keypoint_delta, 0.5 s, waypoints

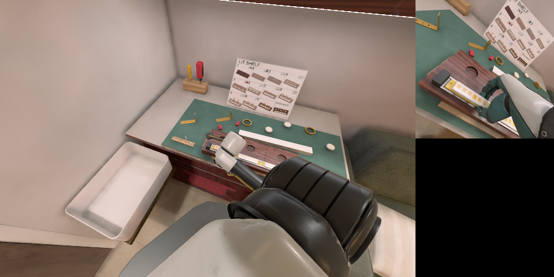R 114 640 415, -3 100 -4, 37 5 93, 19, tips 15 29 124, 23 63 125, 6 63 126, -10 42 56, -22 42 51. Base. Head -38 52. Camera 711, 0 79 61, 100 0 0

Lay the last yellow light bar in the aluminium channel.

R490502489517503535507497509t501512497i499495499m499494497r500499501l501499501 B500500500 E500500
